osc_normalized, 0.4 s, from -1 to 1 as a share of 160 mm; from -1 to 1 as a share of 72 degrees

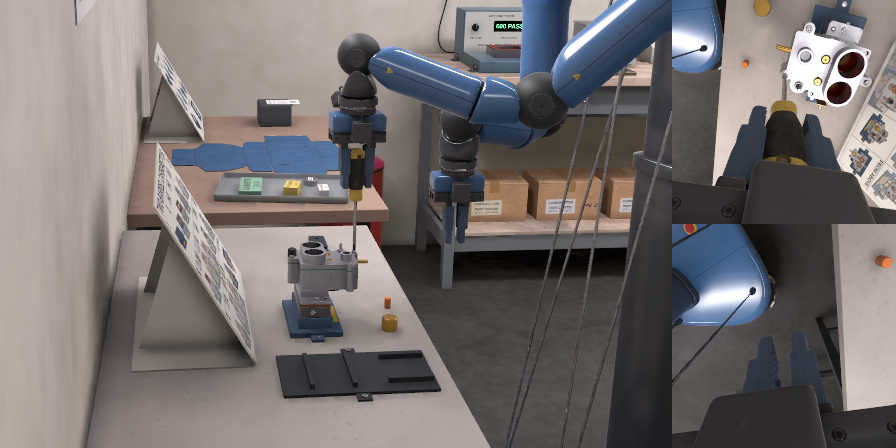R 332 -98 133, 0 -1 -100, 94 -33 0, 14. L 542 -107 260, 0 0 -100, 96 -27 0, 31. Base. Camera 1401 1511 746, -43 -85 -30, -89 45 2

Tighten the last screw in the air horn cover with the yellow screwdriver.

[0.000, 0.000, 0.000, 0.000, 0.000, 0.000, 0.69, 0.000, 0.000, 0.003, 0.000, 0.000, -0.520, 1.00, 0.000, 0.000, 0.000]
